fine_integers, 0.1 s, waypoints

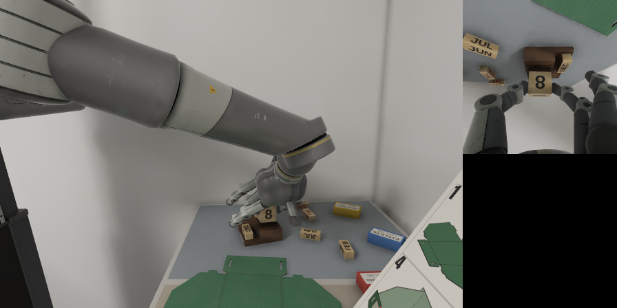R 598 163 85, -23 62 -75, -96 -27 7, 37, tips 0 -32 175, 30 94 176, 0 29 178, -30 95 176. Base. Camera 582 -465 392, -11 96 -24, 99 10 -6
59810,16325,8532,-20809,16251,8426,3743,0,-3164,17547,3034,9439,17583,0,2908,17765,-3034,9504,17615,0,0,0

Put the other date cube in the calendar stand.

59894,16295,8137,-20623,16140,8838,2320,0,-1014,16852,3034,9450,17574,0,-291,16470,-3034,9542,17620,74,0,-8
